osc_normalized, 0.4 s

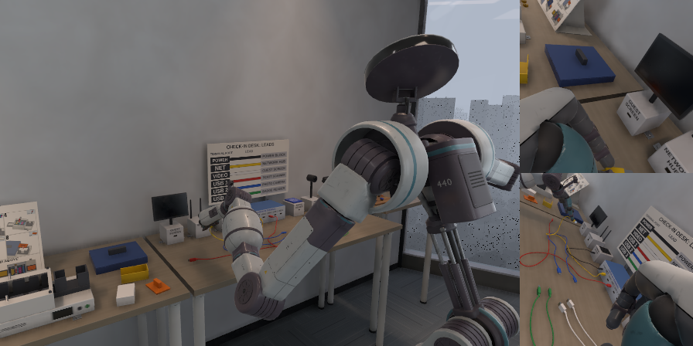R 588 -493 1091, 15 10 -98, 61 78 17, 9, tips 24 37 133, 26 79 135, 9 54 93. L 819 299 923, 65 -35 -67, -29 -93 21, 0, tips 22 -43 153, 24 -69 155, 9 -55 78. Base. Camera -472 917 1425, 81 -55 -18, -56 -83 0

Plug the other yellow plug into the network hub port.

[0.000, 0.000, 0.000, 0.000, 0.000, 0.000, 0.84, 0.000, 0.000, 0.000, 0.000, 0.000, 0.000, 0.000, 0.000, 0.000, 0.097, -0.042, -0.132, -0.598, 0.276, 0.239, 1.00, 0.000, -0.013, -0.006, -0.001, 0.019, -0.012, 0.000, 0.000, 0.000, 0.000, 0.000, 0.000]
